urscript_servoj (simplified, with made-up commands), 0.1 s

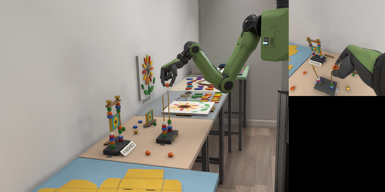R joints 25 7 118 -97 51, 586 -186 267, 33 36 -87, 75 -66 1, 10, tips 15 28 124, 15 60 126, 7 45 63, -10 43 55. Torso joints 773. Base. Camera 1198 1177 554, -33 -92 -22, -93 35 -6
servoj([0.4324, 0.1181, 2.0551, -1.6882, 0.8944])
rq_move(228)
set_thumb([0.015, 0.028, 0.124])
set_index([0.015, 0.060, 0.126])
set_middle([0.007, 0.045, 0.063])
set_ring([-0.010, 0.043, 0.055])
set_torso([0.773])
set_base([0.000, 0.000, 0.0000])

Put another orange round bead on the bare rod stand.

servoj([0.4305, 0.0861, 2.0373, -1.6582, 0.8755])
rq_move(255)
set_thumb([0.015, 0.037, 0.122])
set_index([0.017, 0.051, 0.123])
set_ring([-0.010, 0.042, 0.056])
set_base([0.000, 0.000, 0.0002])
